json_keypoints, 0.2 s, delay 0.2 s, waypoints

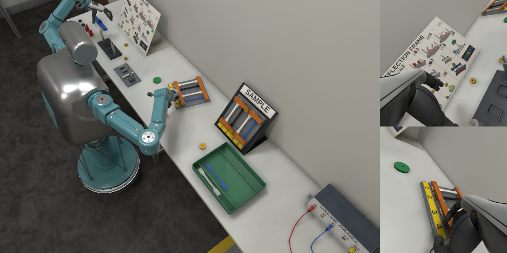R 466 -273 49, 2 4 -100, 93 37 3, 21, tips 17 22 107, 17 72 108, 7 43 74. L 428 503 172, 0 0 -100, -94 33 0, 96, tips 15 12 123, 21 -106 124, 4 -106 125. Base. Camera -34 -1134 1281, 32 45 -83, 81 -59 0
{"right": {"points": [464.3, -277.5, 168.7, 447.2, -280.0, 48.2, 484.9, -265.0, 49.4], "thumb": [16.8, 22.3, 106.7], "index": [16.9, 72.2, 107.6], "middle": [6.5, 43.5, 74.2]}, "left": {"points": [428.0, 503.1, 291.7, 373.5, 522.6, 171.7, 482.9, 483.8, 171.8], "thumb": [15.2, 12.0, 123.1], "index": [21.2, -105.7, 124.2], "middle": [4.1, -106.2, 125.3]}, "base": [0.0, 0.0, 0.000]}

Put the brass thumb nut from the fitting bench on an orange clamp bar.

{"right": {"points": [430.5, -301.0, 166.3, 415.0, -311.6, 46.0, 446.6, -285.8, 46.6], "thumb": [16.9, 22.0, 106.7], "index": [17.0, 72.2, 107.6], "middle": [6.6, 43.7, 73.7]}, "left": {"points": [427.7, 502.9, 291.5, 373.2, 522.7, 171.5, 482.2, 483.1, 171.5]}, "base": [0.1, -0.2, 0.000]}
